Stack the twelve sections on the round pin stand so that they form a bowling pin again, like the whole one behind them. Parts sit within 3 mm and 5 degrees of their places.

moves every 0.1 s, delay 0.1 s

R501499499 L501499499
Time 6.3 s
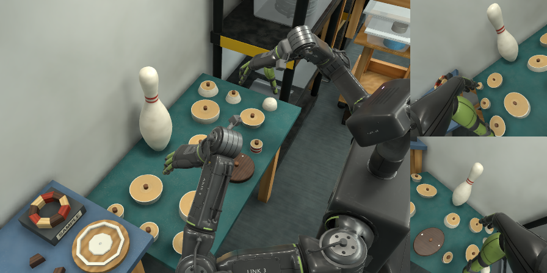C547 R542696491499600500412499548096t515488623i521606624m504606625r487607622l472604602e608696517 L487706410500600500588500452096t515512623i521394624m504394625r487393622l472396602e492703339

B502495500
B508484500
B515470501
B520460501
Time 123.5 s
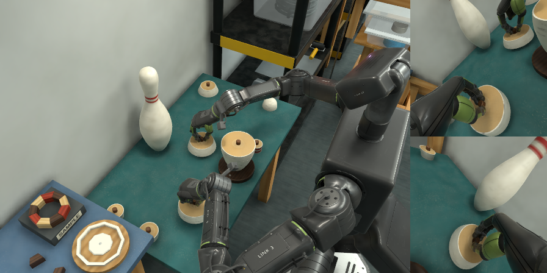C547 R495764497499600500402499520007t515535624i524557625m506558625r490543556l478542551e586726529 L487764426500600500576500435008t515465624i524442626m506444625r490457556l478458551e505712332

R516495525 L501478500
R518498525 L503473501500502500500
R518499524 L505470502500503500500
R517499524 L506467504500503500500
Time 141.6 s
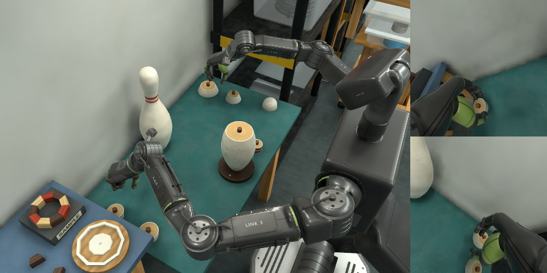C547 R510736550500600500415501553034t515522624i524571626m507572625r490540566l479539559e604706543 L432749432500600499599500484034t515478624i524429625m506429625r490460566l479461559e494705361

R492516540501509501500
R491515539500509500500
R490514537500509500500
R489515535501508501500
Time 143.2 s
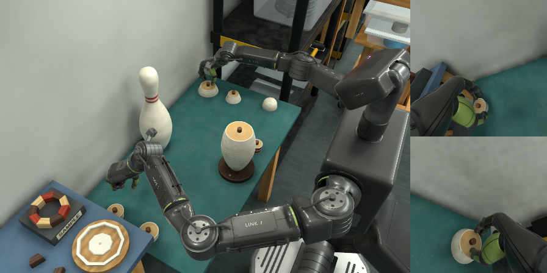C547 R502765583500600500430500571034t515522624i524571626m507572625r490540566l479539559e590714536 L432749432500600499599500484034t515478624i524429625m506429625r490460566l479461559e494705361

hold
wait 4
R501500498t500501500i500499500m499499500
R500501498t500506499i500496499m499497499r500500499l500500499
R500503499t500501500i500498500m500499500l500501500
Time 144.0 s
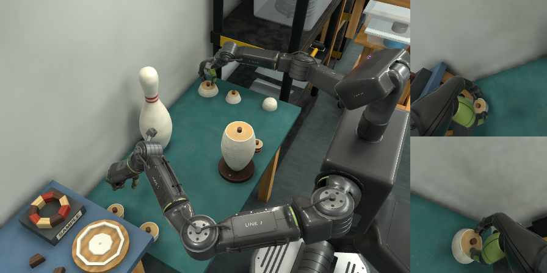C547 R502765582500600500430500571033t515523624i524571626m506571625r490540566l479539559e590714536 L432749432500600499599500484034t515478624i524429625m506429625r490460566l479461559e494705361

R500504499t500506499i500497499m500497499r500500498l500500499
R500504499t500499500i500501500m501500500r500500501l500500501
R500503499t500505499i500498499m500497499r500500499l500500499
Rt500499500i500501500m500500501r500500501l500500501
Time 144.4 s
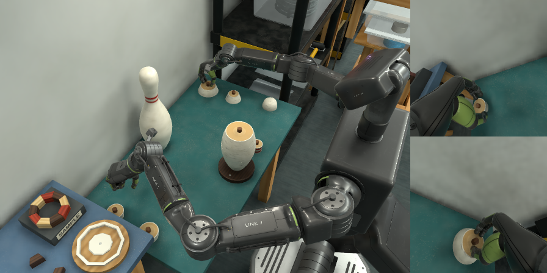C547 R502767582500600500430500571027t515526623i524568625m507569625r490540566l479539559e589715535 L432749432500600499599500484034t515478624i524429625m506429625r490460566l479461559e494705361

R501500499t500504500i500498500m500498500r500500499l500500499
Rt500508499i499496500m500496499r500500497l501500497
Rt501510498i499494499m500495498l501500497
Rt500498501i500501501m500500501r500500501l500500501
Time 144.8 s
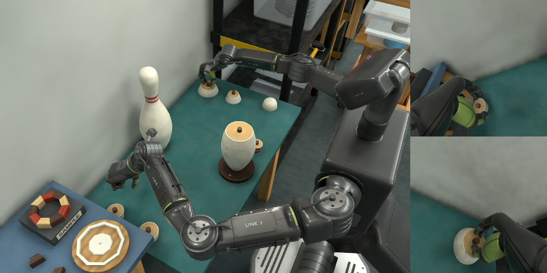C547 R502768582500600500430500571018t515532623i523565625m506566624r490540564l479539557e589715535 L432749432500600499599500484034t515478624i524429625m506429625r490460566l479461559e494705361

Rt499492502i501503501r500500502l500500502
hold
Rt500502501i500495500m500495500r500500501l500500501
R502499499i500495500r500500501l500500501
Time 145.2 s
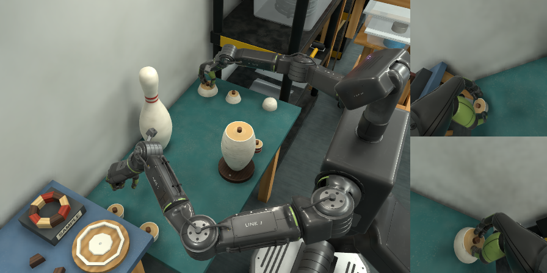C547 R502768582500600500430500571025t515527624i524567625m507567626r490540565l479539559e589715535 L432749432500600499599500484034t515478624i524429625m506429625r490460566l479461559e494705361

Rt500506500i500495500m500494500
R502499500t500506500i500495500m500495500
Rt500505500i500495500m500501500
Rt500505500i500494500m500502500
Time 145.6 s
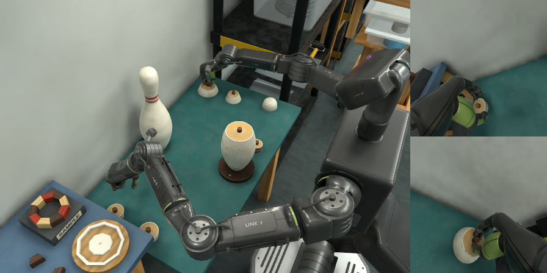C547 R502768582500600500430500571011t515534625i524560626m507560626r490540566l479539559e589715535 L432749432500600499599500484034t515478624i524429625m506429625r490460566l479461559e494705361

Rt500503499i500498499m500497499
Rt500507497i499497498m500494498r500500498l500500499
Rr500500497l501500497
Rt501507498
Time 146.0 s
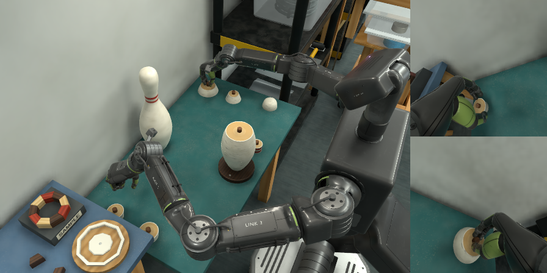C547 R502768582500600500430500571009t515535624i524559625m507560625r490540565l478539559e589715535 L432749432500600499599500484034t515478624i524429625m506429625r490460566l479461559e494705361

Rt501508498i499497499r500500497
Rt501509497i499496499r500500497l501500498
Rm499496499l500500498
Rt501509497r500500497l500500498
Rl500500498
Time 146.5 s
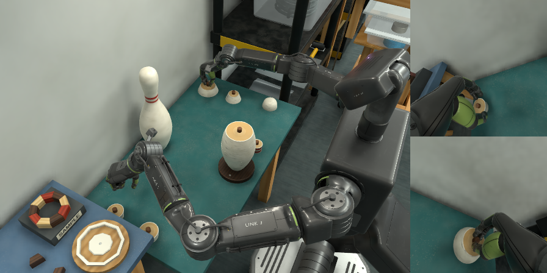C547 R502768582500600500430500571008t515535624i523559625m506559625r490540560l479539555e589715535 L432749432500600499599500484034t515478624i524429625m506429625r490460566l479461559e494705361

Rt501510497m500495498r500501497l500501498
Rl500501498
Ri499495498l500501498
Rr499501498
Rl500501499
Rt501511497r499501499
Rr500502499l500501499
Rm500495498
Rt501511496
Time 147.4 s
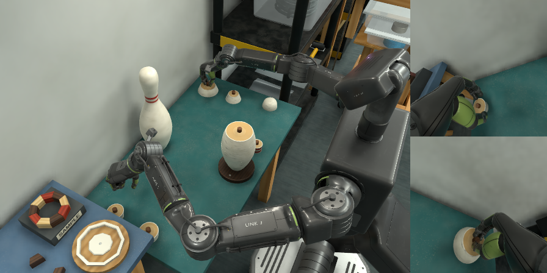C547 R502768582500600500430500571008t515536624i523559625m506559625r490543556l478542551e590715535 L432749432500600499599500484034t515478624i524429625m506429625r490460566l479461559e494705361

R500497499i499494498
R500495499t501512496
R500492499m500494497
R501488499
R501484499
